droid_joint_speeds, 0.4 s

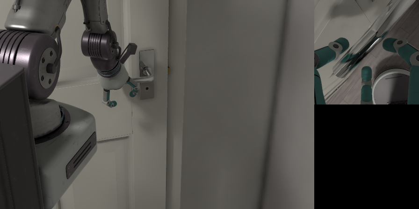R joints -4 60 111 -25 141, 523 30 994, 55 3 -83, -61 -67 -43, 47, tips 0 -31 123, 25 15 123, -26 15 123. Torso joints 831. Camera -547 -430 1619, 82 28 -49, 32 -95 0

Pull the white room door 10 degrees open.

[0.04, 0.07, -0.02, -0.14, 0.29, 0.85, 0.000, 0.013, -0.001, -0.019, -0.011, -0.003, 0.023, -0.013, -0.003, 0.000]
